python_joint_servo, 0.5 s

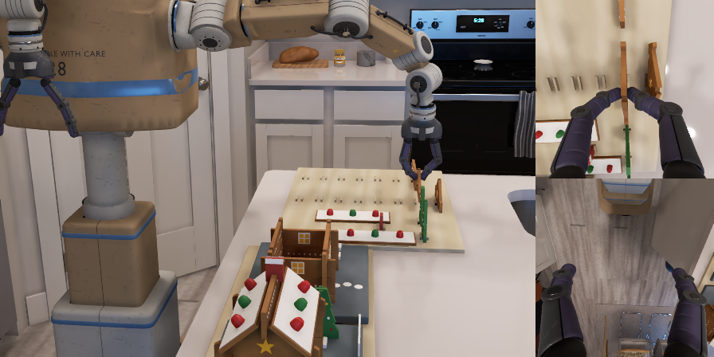R joints 126 -13 -106 79 -73 39 92, 347 7 290, 0 0 -100, 0 100 0, 126, tips 0 -74 146, 0 74 147. L joints 136 78 87 65 46 28 25, -85 750 83, -14 1 -99, 1 100 1, 2, tips 0 9 146, 0 -9 146. Torso joints 652. Base. Camera 1588 616 604, -94 -13 -30, -13 99 -2
right.servo_j([2.204, -0.219, -1.847, 1.375, -1.276, 0.684, 1.610])
right.gripper.move(0.126)
right.move_thumb(0.000, -0.074, 0.146)
right.move_index(0.000, 0.074, 0.147)
left.servo_j([2.371, 1.354, 1.516, 1.134, 0.804, 0.486, 0.435])
left.gripper.move(0.002)
left.move_thumb(0.000, 0.009, 0.146)
left.move_index(0.000, -0.009, 0.146)
torso.move(0.652)
base.move(0.000, 0.000, 0.000)

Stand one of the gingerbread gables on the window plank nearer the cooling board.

left.servo_j([2.377, 1.341, 1.483, 1.138, 0.838, 0.486, 0.450])
left.gripper.move(0.000)
left.move_thumb(0.000, 0.000, 0.142)
left.move_index(0.000, 0.003, 0.141)
